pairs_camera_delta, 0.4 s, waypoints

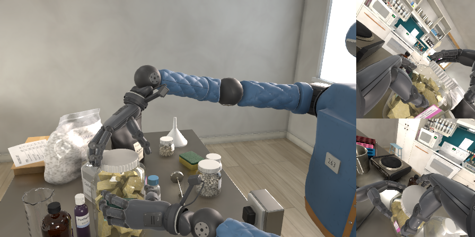R -139 98 771, 12 99 8, -85 15 -50, 96, tips 16 -22 117, 30 116 118, 6 116 119, -19 116 116. L -124 185 747, -48 -17 86, 88 -11 47, 94, tips 18 7 123, 29 -101 125, 6 -106 125, -17 -98 121. Camera 559, 1 -95 -32

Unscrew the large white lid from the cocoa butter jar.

R: position x=-5 y=-7 z=-4 rotation rx=-0.1 ry=+25.2 rz=+8.4 grip=-1 thumb thumb_x=+0 thumb_y=+0 thumb_z=+0 index index_x=+0 index_y=+0 index_z=+0 middle middle_x=+0 middle_y=+0 middle_z=+0 ring ring_x=+0 ring_y=+0 ring_z=+0 | L: position x=+0 y=+0 z=+0 rotation rx=-0.1 ry=+0.0 rz=+0.0 grip=-15 thumb thumb_x=-1 thumb_y=-4 thumb_z=+1 index index_x=-1 index_y=+2 index_z=+1 middle middle_x=+0 middle_y=+0 middle_z=+0 ring ring_x=+0 ring_y=+0 ring_z=+0
